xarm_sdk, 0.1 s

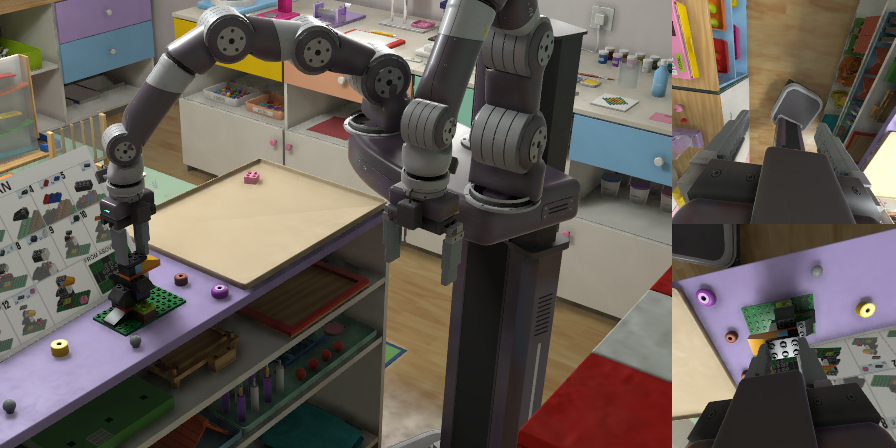R 551 -288 896, 0 0 -100, 94 34 0, 40. L 300 282 1075, 0 0 -100, 30 -95 0, 94. Base. Camera 1082 1265 1777, -48 -75 -45, -85 53 1
right.set_servo_cartesian([551.0, -288.3, 896.4, 180.0, 0.2, 109.7])
right.set_gripper_position(366)
left.set_servo_cartesian([300.4, 281.6, 1075.2, -179.9, 0.1, 17.5])
left.set_gripper_position(850)
base.move(0.0, 0.0, 0.0)

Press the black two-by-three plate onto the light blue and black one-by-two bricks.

right.set_servo_cartesian([550.6, -288.0, 885.6, 180.1, 0.0, 109.8])
right.set_gripper_position(264)
left.set_servo_cartesian([301.3, 281.1, 1075.0, -179.9, 0.1, 17.5])
base.move(0.1, 0.0, 0.0)
